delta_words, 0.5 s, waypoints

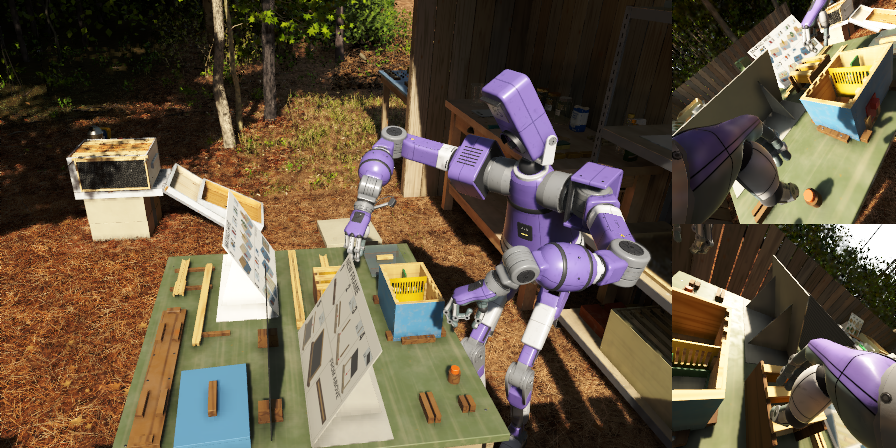R 79 825 1462, -4 100 -9, -43 -9 -90, 29, tips 14 25 125, 23 69 126, 7 70 126, -10 40 66. L 337 810 1095, 0 100 0, 96 0 -29, 33, tips 15 -23 125, 23 -70 125, 6 -70 126, -10 -40 66. Base. Camera 988, 0 44 90, 100 -1 0

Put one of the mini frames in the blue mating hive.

R left 70 down 9 away 17 tipnear 2 ccw 29 close 1t500500500i500500500m500500500r500500499 L right 0 open 1t500500500i500500500m500499500r500500500 B500500500
